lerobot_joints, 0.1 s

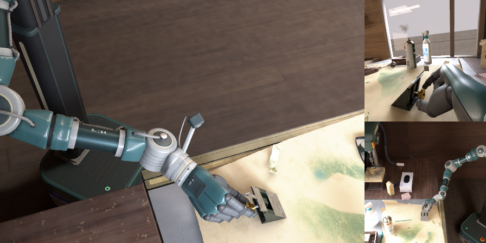R joints 29 45 -55 80 -44 -39 152, 679 -280 37, 78 27 -57, 57 -68 46, 15, tips 15 25 124, 15 65 126, 7 45 63, -10 43 56, -22 42 51. Torso joints 783. Camera 723 -685 810, -27 55 -79, 89 45 1
{"j1.pos": 29.0, "j2.pos": 45.1, "j3.pos": -54.7, "j4.pos": 80.0, "j5.pos": -44.5, "j6.pos": -39.2, "j7.pos": 151.6, "grip.pos": 16, "thumb_x.pos": 15.0, "thumb_y.pos": 25.0, "thumb_z.pos": 124.5, "index_x.pos": 15.3, "index_y.pos": 65.4, "index_z.pos": 125.5, "middle_x.pos": 6.9, "middle_y.pos": 45.1, "middle_z.pos": 62.5, "ring_x.pos": -10.0, "ring_y.pos": 42.6, "ring_z.pos": 56.1, "little_x.pos": -21.8, "little_y.pos": 41.9, "little_z.pos": 51.2, "t1.pos": 783.5}

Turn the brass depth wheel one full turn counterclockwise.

{"j1.pos": 32.3, "j2.pos": 48.2, "j3.pos": -56.0, "j4.pos": 82.1, "j5.pos": -24.0, "j6.pos": -35.3, "j7.pos": 144.6, "grip.pos": 23, "thumb_x.pos": 14.7, "thumb_y.pos": 20.4, "thumb_z.pos": 124.6, "index_x.pos": 15.3, "index_y.pos": 71.4, "index_z.pos": 125.6, "middle_x.pos": 6.9, "middle_y.pos": 44.1, "middle_z.pos": 68.5, "ring_x.pos": -10.0, "ring_y.pos": 42.6, "ring_z.pos": 59.1, "little_x.pos": -21.8, "little_y.pos": 41.9, "little_z.pos": 54.2, "t1.pos": 783.5}
